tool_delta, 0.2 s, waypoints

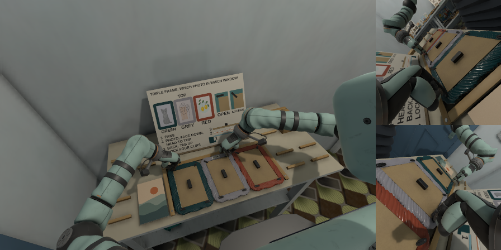R 125 631 430, 0 100 0, -96 0 -27, 0, tips 18 37 68, 15 38 104, 5 36 63. L -102 631 375, 0 100 1, -96 0 -27, 0, tips 18 -37 67, 15 -38 104, 5 -37 63. Base. Camera 659, -5 71 70, 100 7 0

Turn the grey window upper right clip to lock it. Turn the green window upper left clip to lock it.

R500498503499499500500t500501500i499503501m500500500 L504502503499499500500t501499500i499498501m501500500 B500501500
